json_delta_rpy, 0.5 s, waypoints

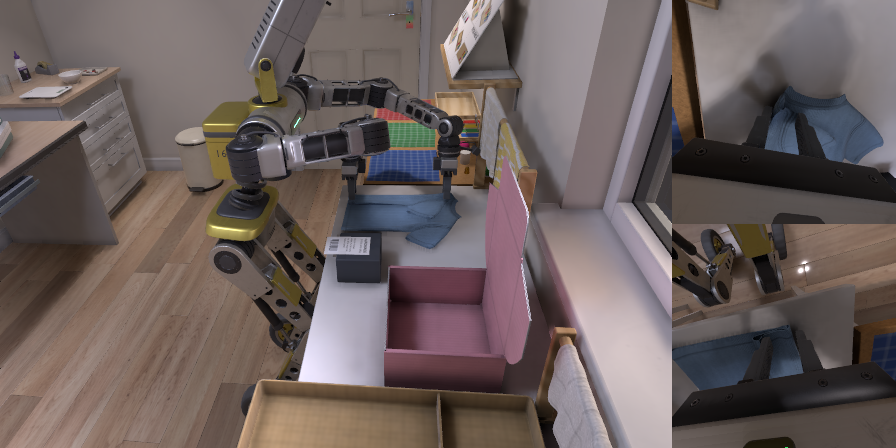R 229 156 29, 0 -1 -100, -3 100 -1, 34. L 524 167 29, 0 -21 -98, 3 -98 21, 34. Base. Camera 442 -1194 810, -17 82 -55, 99 16 -6

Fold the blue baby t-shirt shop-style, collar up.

{"right": {"position": {"x": 0.8, "y": -0.2, "z": 16.0}, "grip": 0.33}, "left": {"position": {"x": -1.0, "y": 4.4, "z": 16.4}, "grip": 0.33}}
